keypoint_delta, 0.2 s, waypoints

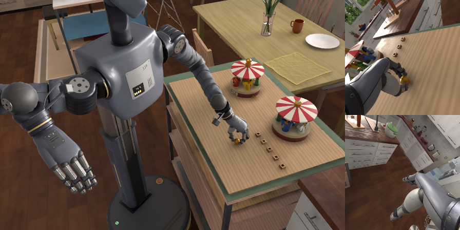R -271 574 440, 0 100 0, 76 0 -65, 96, tips 15 -12 123, 21 106 124, 4 106 125, -13 107 122, -28 104 102. L 252 1000 916, 1 100 0, -93 0 38, 20, tips 15 -28 124, 24 -62 126, 6 -63 125, -10 -40 62, -21 -39 57. Base. Camera 1903, -4 67 74, 100 5 0

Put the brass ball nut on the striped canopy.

R500500500 L507473502513500494486500505t502481494i498510497m500506497r500500497l500500498 B500500500
